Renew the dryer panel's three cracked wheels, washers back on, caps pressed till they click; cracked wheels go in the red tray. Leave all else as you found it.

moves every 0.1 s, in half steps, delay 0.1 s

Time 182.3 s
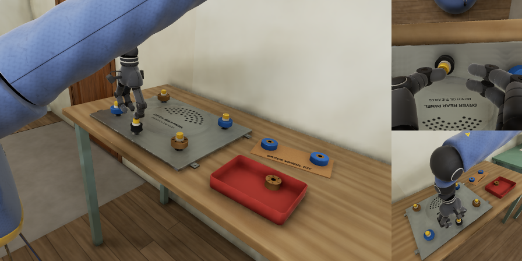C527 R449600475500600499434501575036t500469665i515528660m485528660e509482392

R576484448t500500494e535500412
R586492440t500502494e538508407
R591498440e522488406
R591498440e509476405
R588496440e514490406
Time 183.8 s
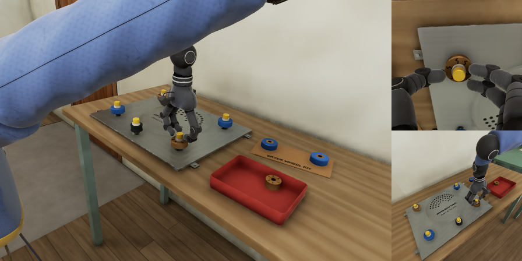C527 R495606445500600500434500575038t500469659i515530660m485529660e523486346

hold
Rt500501500i500499500m500499500
R494500500t500505500i500495500m500495500e500500500
R493504499t500509500i500491500m500491500
Rt500511500i500488500m500488500
Rt500509500i500488500m500489500
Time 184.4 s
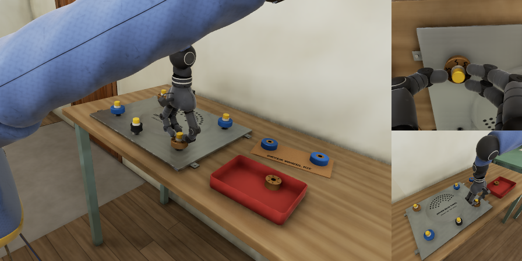C527 R494606445500600500434500575026t500475659i515524660m485524660e523485347

Rt500507500i500495500m500495500
Rt500495499i500499499m500499499
Rt500503495i500493495m500493496
Rt500510491i500487492m500487493
Rt500517489i500483490m500483490
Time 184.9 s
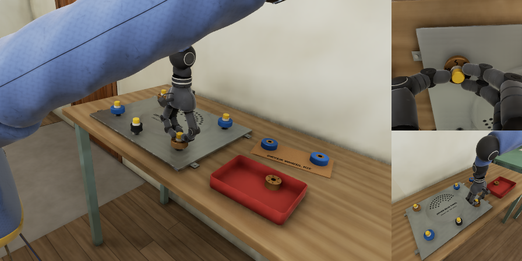C527 R494606445500600500434500575016t500479657i515518660m485518660e523485347

hold
Rt500517491i500481490m500481490
hold
R497498500500500500500
R497498500t500516491
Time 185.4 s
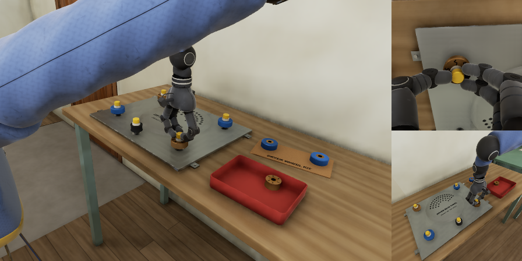C527 R494606445500600500434499575014t500481656i515518661m485518660e523486346

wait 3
R500498497
R500498497497500497500t500512493i500484491m500484491
Rt500512494
R500498497
Rm500485492
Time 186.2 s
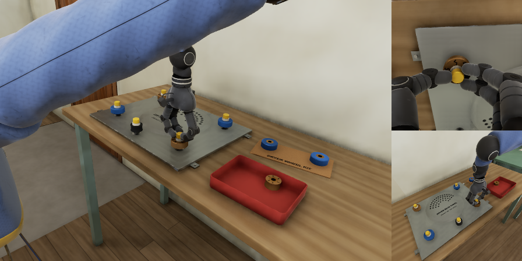C527 R494606445500600500434500575014t500481657i515518661m485517661e523486347

hold
Rt500514492i500482490m500483490
R500496497t500515491i500481489m500481489
R500490497t500516491i500480489
R500484497
R500476497i500480488
R500466497m500480488
R499464499t500517490i500480488m500480489
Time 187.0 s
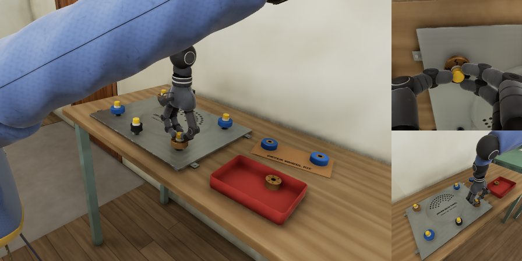C527 R494605445500600500434500575010t500483657i515516661m485516660e523485346

R497480500
Rt500518489i500486493
Ri500491497m500479488
Rt500519489i500500504m500476486
R493496502t500517490i500505507m500478488
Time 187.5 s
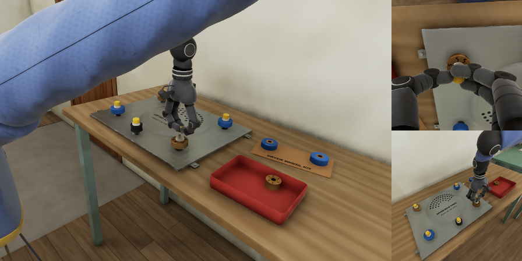C527 R494601445500600500434500575002t500484657i515499651m485517661e522483345

R475494501t500513492i500508508m500480489
R451492503t500511493i500509507m500481489e493490516
R429494505t500508494i500512508m500483490e490488526
R420500507t500507495i500513508m500484490e491492533
R431522504t500506495i500513509
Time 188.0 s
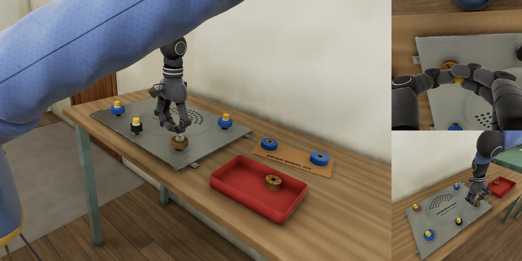C527 R485600446501600500434501575002t500485658i515500654m485518663e520480349

R452540502t500507495m500483490
R476548502
R492544500m500482489
R497536500e513524507
R497526500e510516504
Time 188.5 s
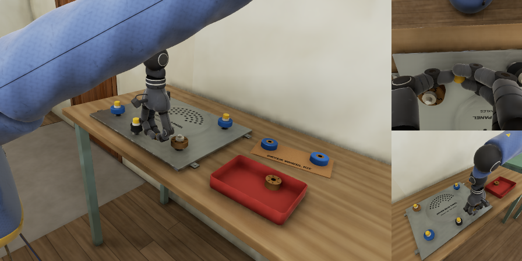C527 R475610446501600499434501575003t500485658i515502655m485519663e522485358

R497514500
R497508500
hold
hold
hold
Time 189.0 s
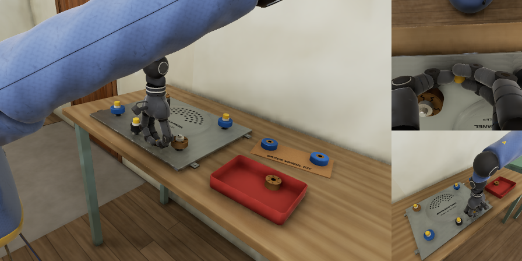C527 R475615446501600499434501575003t500485658i515502655m485519663e523487359

R497498500
R497500500
R497504500
R497504500
R497506500
R497506500
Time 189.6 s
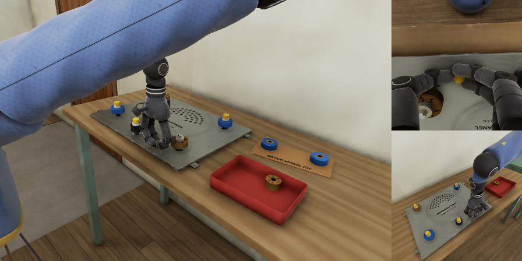C527 R475615446501600499434501575003t500485658i515502655m485519663e523488360

R497506500
R497498500
hold
hold
hold
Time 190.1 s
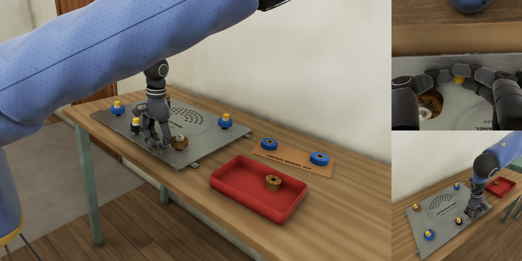C527 R475616446501600500434501575003t500484658i515502655m485519663e523488360

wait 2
R497496500t500504497i500506505m500490495
Rt500501500i500501501m500499500
R497496500t500499500i500502500m500501500
Rt500497500i500503500m500502500
Rt500496499i500505500m500503499
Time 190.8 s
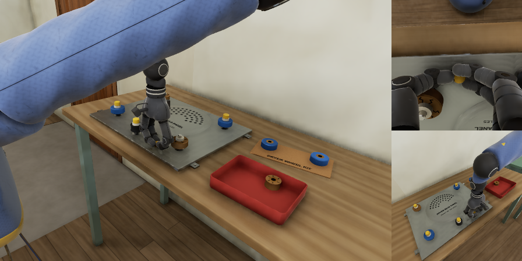C527 R475616446501600500434501575005t500484658i515502655m485521664e523488360

R497494500t500492500i500513502m500505498
R497484500t500488500i500525504m500511497
R497474500t500491501i500523504m500507497
R497462500500498500500i500514503m500502499
R500452500t500501501i500502502m500496500
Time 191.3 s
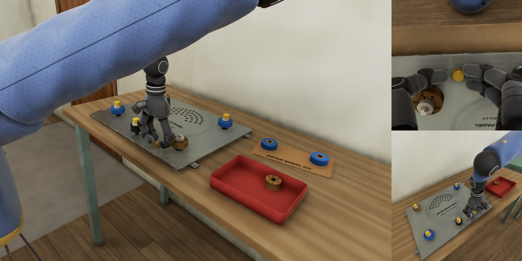C527 R475613446501600500434501575031t500472658i515523658m485529661e523487359

R515448498m500495500e490476469
R535450500t500502500
R558466499
R573486497
R569502496
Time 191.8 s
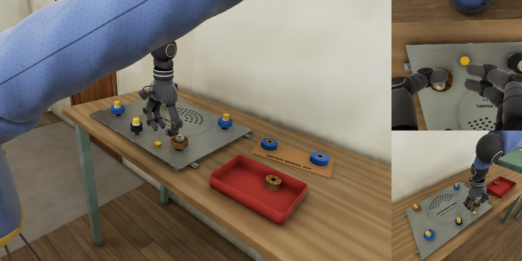C527 R482601446500600500433500575030t500473659i515525660m485525660e521482350

R548510498e509512484
R523518499e506510497
R504522501
R497522500
R497516500t500503500i500496500m500495500
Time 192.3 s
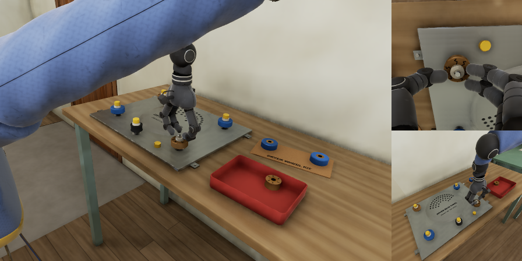C527 R494605446500600500434500575029t500473659i515525660m485525660e523485347

R497512500t500510500i500495500
R497506500t500510500i500495500m500495500
Rt500503500i500495500m500495500
Rt500496500i500495500m500495500
Rt500497500i500499500m500500499
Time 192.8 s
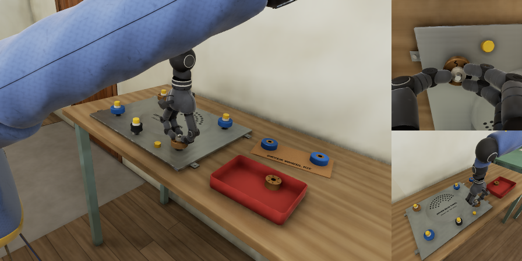C527 R494608445500600500434500575017t500480659i515520660m485520660e524487348

Rt500502498i500499499m500499499
Rt500507496i500498498m500498498
Rt500509496i500496498m500495498
Rt500506497m500495498
Rt500506498i500494498m500494498
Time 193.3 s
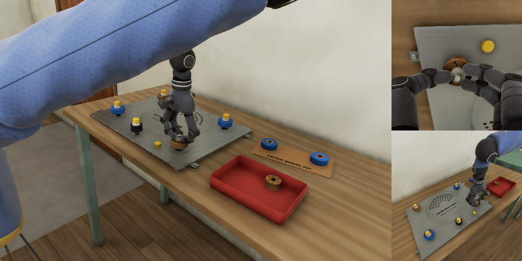C527 R494608445500600500434500575016t500480657i515519659m485518659e524487348

hold
R497486500
R497472500m500494497
R497464500
R500464503
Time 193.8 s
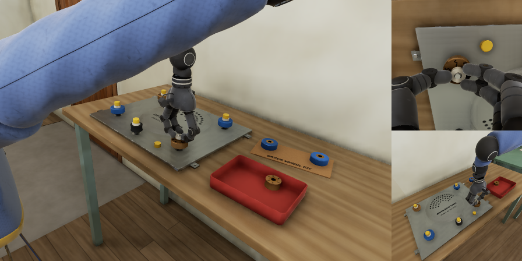C527 R494606445500600500434500575015t500480657i515519660m485518660e523486347

R521476522e495490509
R543494542e498500528
R551522548e507518537
R542544540e513530536
R523550522
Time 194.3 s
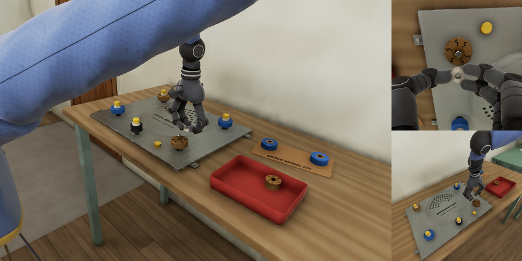C527 R502603453500600499434500575015t500480657i515519660m485518660e523485351

R504548507
R496540499
R497528500
R497518500
R497508500
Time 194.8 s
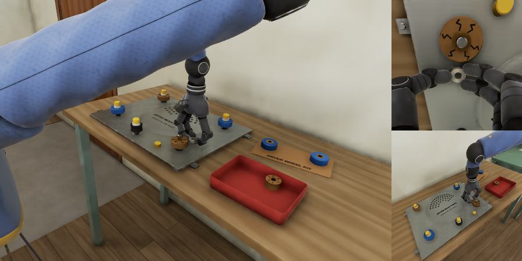C527 R505615455500600499434501575015t500480657i515519660m485518660e526492356

hold
R497498500
Rt500505499i500493497m500493496
hold
Rt500504499i500495498m500495497
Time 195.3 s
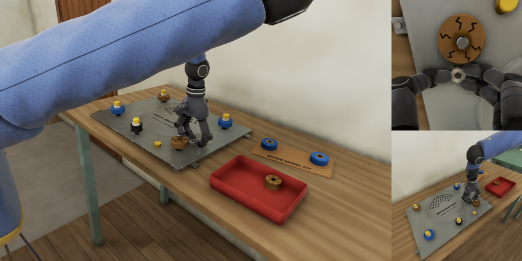C527 R505617455500600500434500575015t500480658i515519660m485517660e526493356

R497496500t500502499i500499499m500498499
R497494500t500500499i500501500m500501500
Rt500498499i500503500m500503500
R497494500t500496500i500504500m500504500
R497482500t500495500i500505500m500505500
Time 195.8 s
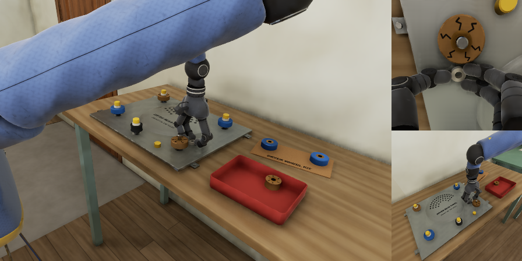C527 R505616455500600500434500575018t500479657i515520660m485519660e526492356

R497466500i500503500e493484493
R497452500t500489502i500510500m500511500e488476489
R493444499t500486506i500517509m500518509e488474486
R478436485t500486509e486470476
R462438467t500491507e489472465
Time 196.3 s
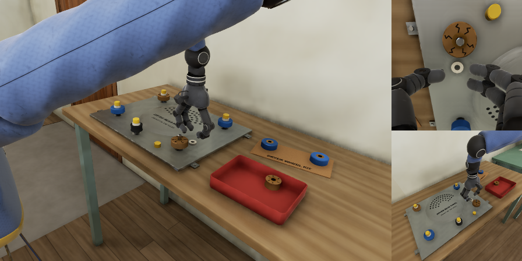C527 R504606455500600500434500575046t500466661i515534665m485534664e524487354

R449466455e494484462
R445500454e503502473
R464534472e512520492
R487552491e517532508
R497550500e517532511
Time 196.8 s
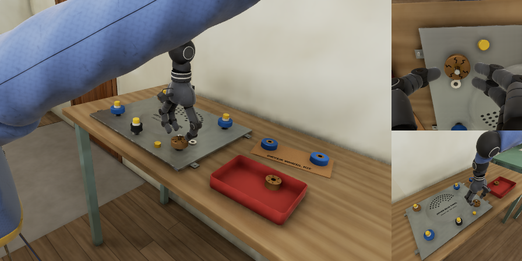C527 R494604445501600500434501575058t500459667i515540669m485540669e523484347

R499536501t500501498i500496494m500496494e513526507
R497520500t500504492i500495492m500495492e509516503
R496508499
Rt500503496i500496496m500499499
Rt500500505i500499501
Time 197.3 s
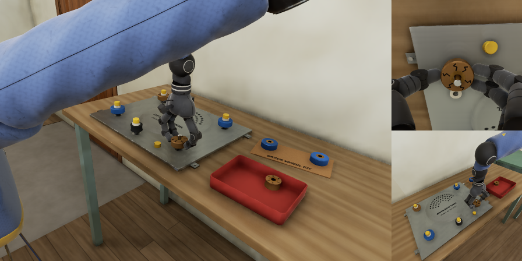C527 R494612445500600500434501575051t500462660i515536662m485536662e525488349

Rt500503505i500497501m500496500
Rt500507503i500494500m500492498
R497498500t500509499i500493499
Rt500510496i500493495m500491495
R497496500t500510494m500492495
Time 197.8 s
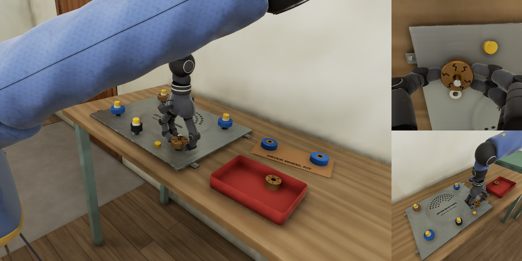C527 R494612445500600500434500575049t500463666i515534663m485535662e525489349

R497488500
R499478499500502500500i500494498m500493497
R497470500
R497466500
R497458500
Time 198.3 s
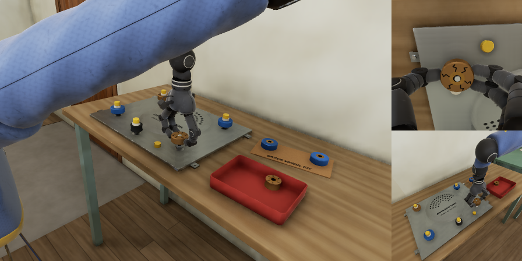C527 R494608445500600500434500575049t500463663i515534660m485534660e524487348

R501452496e489480479
R523456472500496500500e493484452
R548466449500494500500e500498426
R564482431500494500500e507512411
R571492424499494499500e507520408
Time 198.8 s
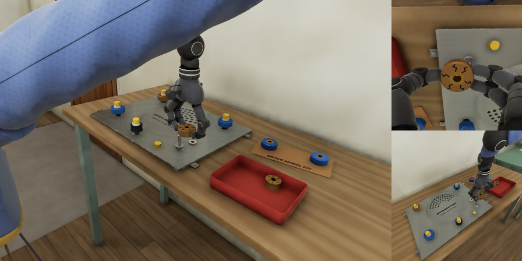C527 R501598438500600500432500573049t500463663i515534660m485534660e522483337

R571498421499494499500e505524409
R571496421499494499500e501524411
R572496422499494499500e498526414
R574496421499494499500e497528418
R574496421499492499500e494528421
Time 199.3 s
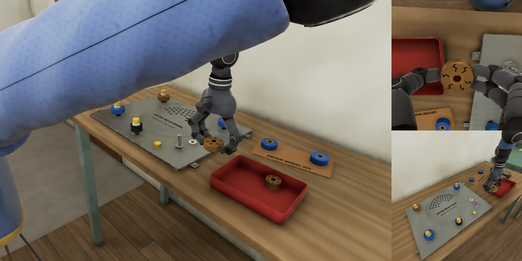C527 R521598416499600501428499569049t500463663i515534660m485534660e523489312

R572496420497492497500e492526427
R572496422497494497500e492530430
R572498422497494497500e492532435
R570510425497494497500i500495499m500493498e494534442
R560524436499494499500e497536451
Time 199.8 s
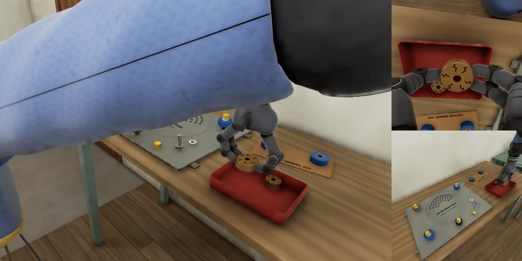C527 R541598394499600500423499564049t500463663i515534660m485534660e520497291

R538532459
R516530482498500496500
R503516497
hold
hold
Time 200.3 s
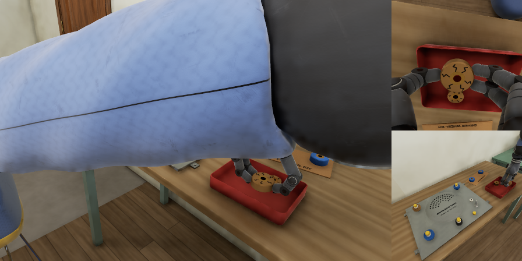C527 R549606387500600500422500563049t500463663i515534660m485535660e520503284

R497496500
hold
R497512500
R493540499t500510496i500495500m500494499
R493554499500502500500
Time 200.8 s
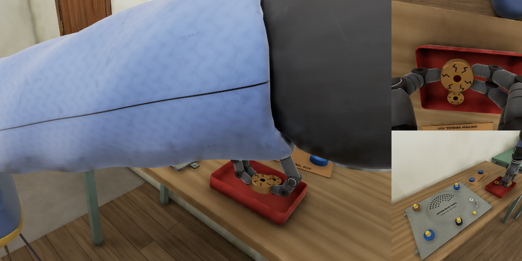C527 R549608387500600500422500563049t500463663i515534660m485535660e521504284

R496546499e507520498
R497528500e504512498
R497514500e503510497
hold
hold
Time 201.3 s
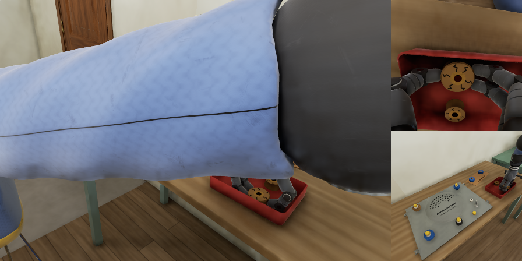C527 R548618386500600500423500563049t500464662i515535662m485535661e522508285

R497496500
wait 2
R497494500t500505498i500497499m500496499
R497492500t500499500i500499500m500499500
R496490502t500499501i500501502m500501502
R497490500t500497505i500503505m500503505
R497490500t500498506i500503506m500503506
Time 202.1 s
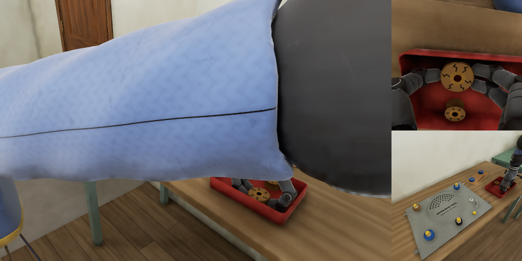C527 R548617386500600500423500563051t500462662i515535662m485536662e522508284

R497488500t500497506i500503506m500503506
R497478500t500498503i500502503
R497464500t500498500
R497450500
R500444506e493478502
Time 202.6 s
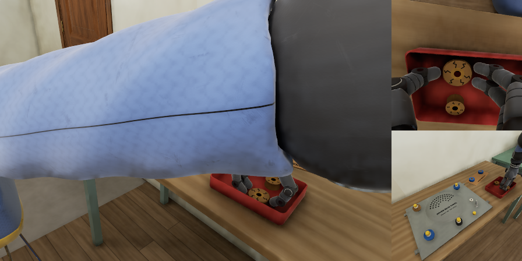C527 R548613386500600500423500563059t500458669i515540669m485541669e522506284

R508452532t500500499i500501500e501468534
R519468567500502500500e514466567
R526486590e522470591
R530494597500504500500e522476600
R530496597500504500500e520484598
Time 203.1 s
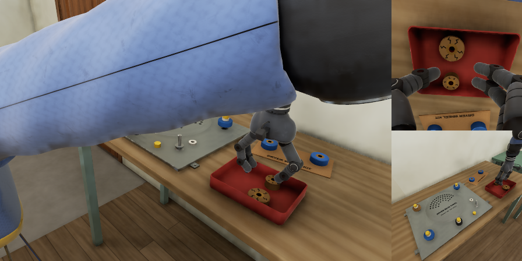C527 R552603399500600500423500564060t500458668i515540669m485540669e523498297

R530496597501504499500e518490598
R530496599e515492599
R532498598501502499500e512496599
R530498597501504499500e509500602
R530498597501504499500e507504602
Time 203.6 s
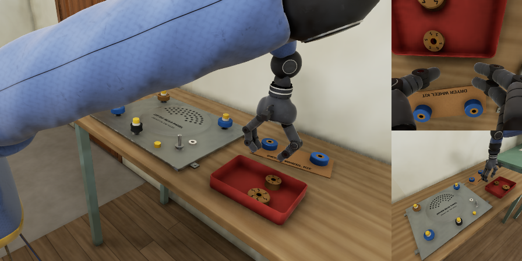C527 R562603425499600499425500566060t500458668i515541669m485540669e527493325

R530496599e504506605
R529496598501504499500e501510605
R530500594e498516605
R527506585e496520595
R519514559501502499500e500522568
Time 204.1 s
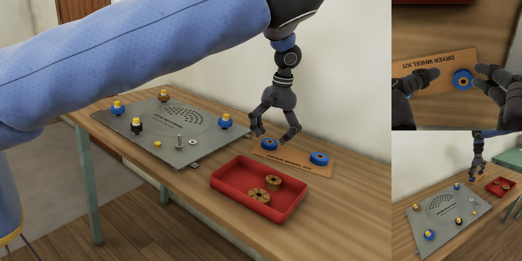C527 R571603452499600499428500569060t500458668i515541669m485540669e527494354

R508520529
R502512507
hold
hold
R496498502
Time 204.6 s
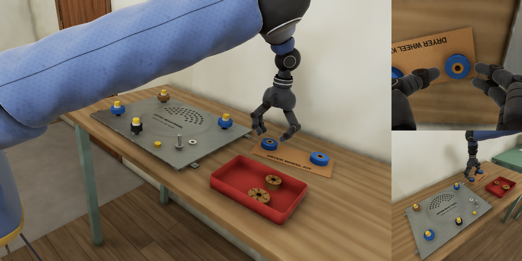C527 R574607460499600500428500570060t500458668i515541669m485540669e527497364

hold
R497498500
R497496497
hold
hold
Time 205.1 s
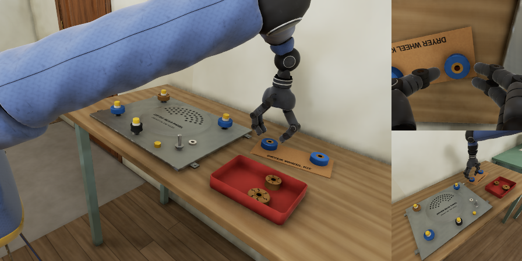C527 R574607460500600500428500570060t500458668i515541669m485540669e527497363

hold
R497516500
R496536499
R496538499
R497524500
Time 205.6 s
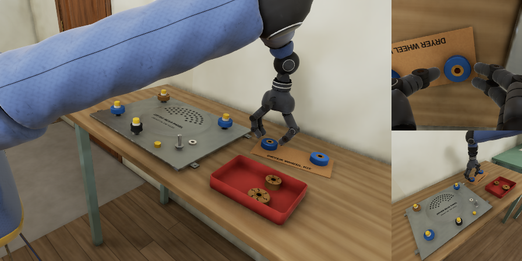C527 R574611460499600500428500570060t500458668i515541669m485540669e528499363

R497512500
R497506500t500502497i500496494m500496494
R497506500t500505493i500495493m500495493
R497506500i500495492m500496492
R497506500t500503495i500496495m500496495
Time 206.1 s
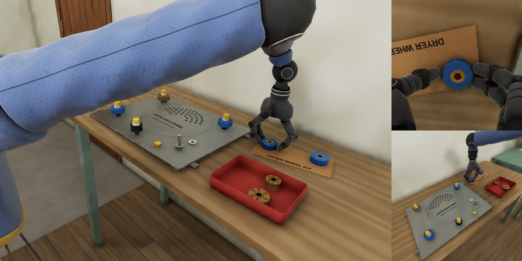C527 R574616460500600500428500570054t500460665i515537665m485537665e529502363

R497504500t500498503i500496498m500501501
Rt500500505i500499501m500498501
Rt500505504i500497501m500495500
Rt500511500i500495500m500492498
hold
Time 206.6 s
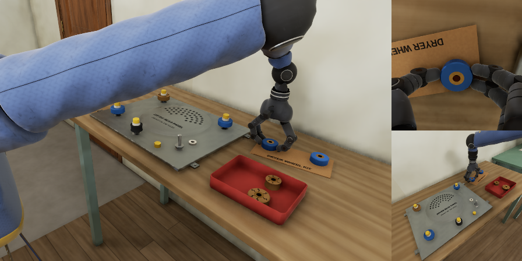C527 R574617460500600500428500570051t500461665i515534661m485535663e529503363

Rt500511495i500494497m500492496
hold
R496498502
R497486500
R497472500
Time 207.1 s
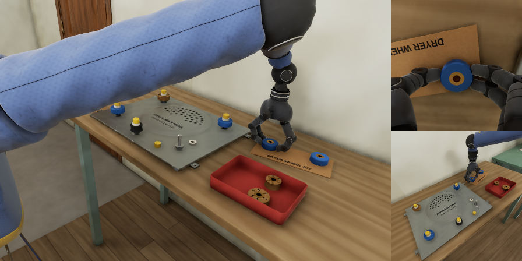C527 R574617460500600499428500570048t500463664i515533660m485534661e529503364

R497456500e490480505
R493444499
R480430498
R466424496500502500500
R439442489
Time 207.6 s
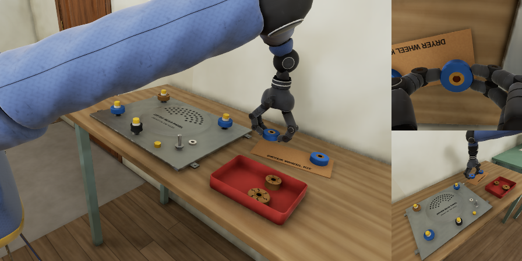C527 R572606460500600500428500570048t500462664i515533660m485534661e527496362

R414468483500502500500e496480463
R402488479499504499500t500510496i500495499m500493498e499486460
R399494482e502494466
R399496482499502501500e503498470
R399498482500502503500e499494475
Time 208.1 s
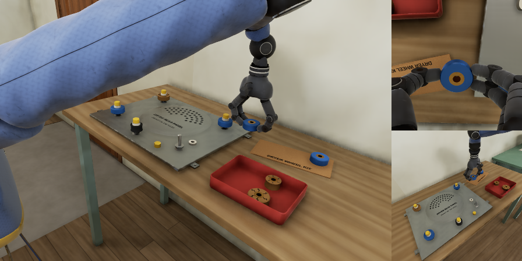C527 R551598456501600500430501571048t500463663i515533660m485534661e525490351

R399498482500502503500e488474481
R397498481500504503500e485472486
R396498482e492484485
R399498482500502503500e498498487
R400498481500502503500e500500492
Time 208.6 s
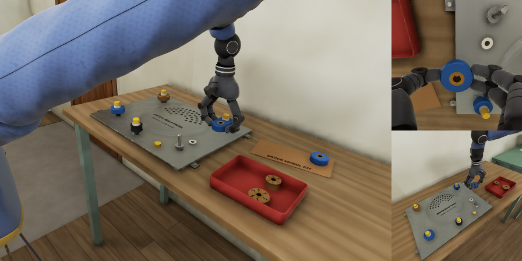C527 R524598451501600500432501573048t500463663i515533660m485534661e522483345

R400500481499502501500e500498494
R403502484499504501500t500511495i500495499e500500503
R409506486e502502504
R436514490e504506504
R464518494
